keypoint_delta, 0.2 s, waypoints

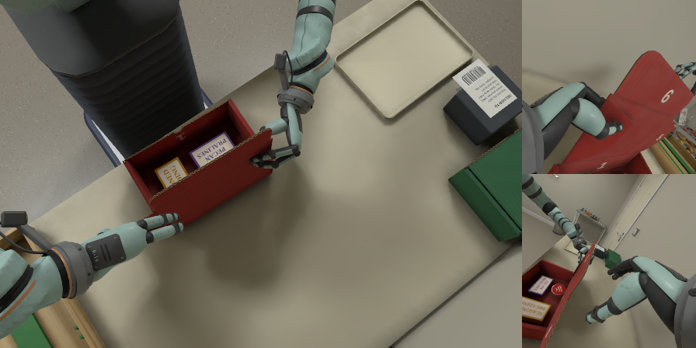R -155 653 113, 14 94 31, 94 -22 27, 74, tips 12 -4 105, 18 83 105, 3 83 105. L -3 771 254, -82 17 -54, -55 -1 83, 3, tips 12 -21 104, 18 -36 103, 3 -36 104. Base. Camera 966, 1 96 29, 100 -1 0

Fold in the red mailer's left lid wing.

R480519465512487552518484511t500500500i500500500m500500500 L500500500502500496497500503t501475491i497514492m502508495 B500500500
